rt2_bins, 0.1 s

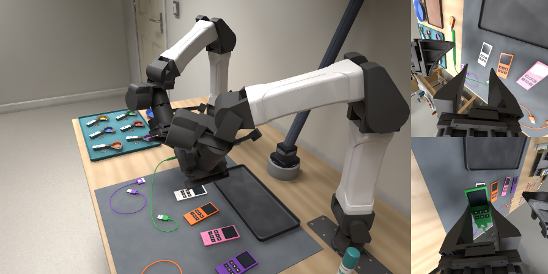R 289 -107 99, -4 63 -77, -21 75 63, 39. L 295 40 138, -3 -60 -80, 2 80 -61, 48. Camera 581 539 561, -41 -76 -51, -89 46 2

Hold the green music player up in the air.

0 128 131 133 143 131 125 157 130 125 130 112 128 127 92
